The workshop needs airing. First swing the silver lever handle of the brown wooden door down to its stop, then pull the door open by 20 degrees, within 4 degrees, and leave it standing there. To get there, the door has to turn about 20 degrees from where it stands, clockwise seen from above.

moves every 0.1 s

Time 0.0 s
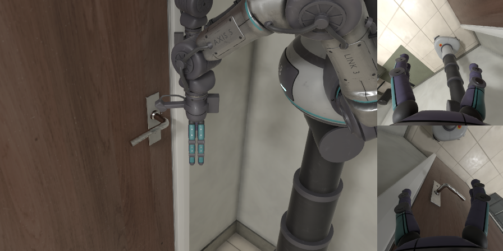C535 R504613463500600500500500400083t500450596i508549597m492549597e542537488 L505613397500600500500500600083t500550596i508451597m492451597e542538371

hold
R503500502 L500501502502498501500t500496500i500504500m500504500
R507500504 L499504505506496504500t500493500i500507500m500507500
R514499509 L497508511509494506500t500490500i500510500m500510500
R521499514 L495513517512491508500t500489500i500510500m500510500
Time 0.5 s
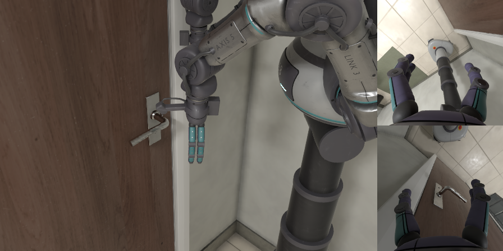C535 R509613466500600500500500400083t500450596i508549597m492549597e544536490 L504616401493599510493490599071t500541596i508459597m492459597e541538371

R527500519 L493517523514490508500t500491500i500511500m500511500
R530500520 L492520527514490509500t500493500i500511500m500511500
R530500520 L491520527513490509500t500495500i500511500m500511500
R528500518e524500524 L491518525513491508500t500495500i500506500m500506500
R524500515500500499500e516514541 L490517524513491508500t500494500i500505500m500505500
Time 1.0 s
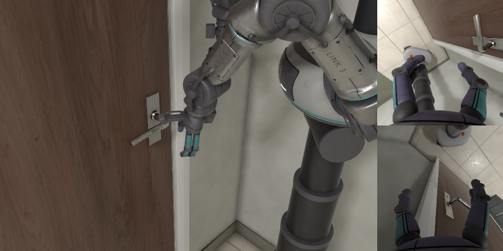C535 R524613476500600500500500400083t500450596i508549597m492549597e557533499 L499626414475592531479464591047t500531596i508473597m492473597e535541378

R516500511e509522545 L490517524514490509500t500493500i500504500m500504500
R508500508e504520533 L489517524514490509500t500499500
Re501510515 L489516522514490509500t500485497i500515497m500515497
L489515520514490509500t500499500i500501500m500501500e485519519
L489514520514490509500t500499500i500498500m500498500e483523511
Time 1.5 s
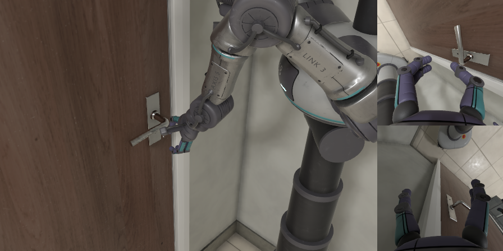C535 R527613478501600500500500400083t500450596i508549597m492549597e559541513 L493634427455576546472439574030t500522596i508481596m492481596e528549390

R500499500500500501500 L488513519514490510500e483526506
L488513517514490510500
L489511516514490509500
L489510515514490509500e486530501
L488509514514490509500e486533496
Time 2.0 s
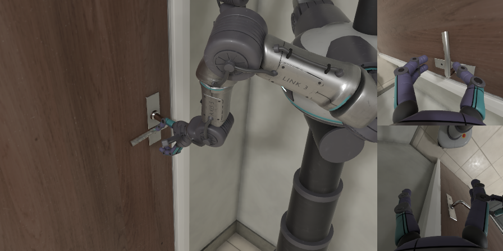C535 R527613478500600500500500400083t500450596i508549597m492549597e559541513 L486641436434554552472418550036t500524596i508477597m492477597e519564393

L487509512514490509500
L488508511514490509500
L490506509514490509500
R501500500 L492504507513491508500
L494502504510492507500
